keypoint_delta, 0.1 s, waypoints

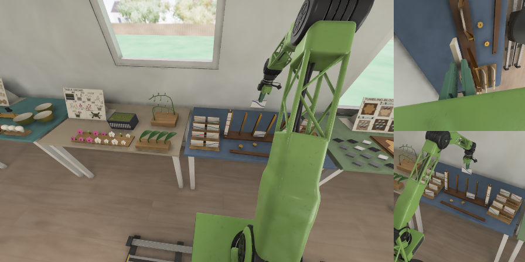R 458 515 834, 0 100 -1, -12 -1 -99, 10. Base. Camera 1588, 0 70 72, 100 0 0

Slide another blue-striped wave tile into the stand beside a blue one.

R496500490498500495498500505 B500501500
